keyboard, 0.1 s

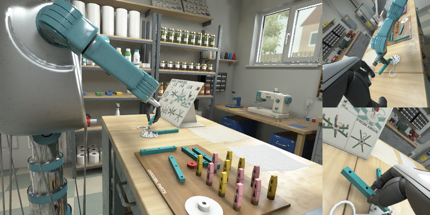R -39 253 981, -6 100 7, 100 6 -7, 11, tips 15 35 126, 22 62 128, 3 60 128. L -264 40 1102, 0 100 0, -93 0 38, 36, tips 15 -12 112, 15 -82 113, 6 -44 74. Base. Camera 316, 1 19 98, 100 -5 0

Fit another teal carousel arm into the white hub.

R> a1 f7 w1 x11
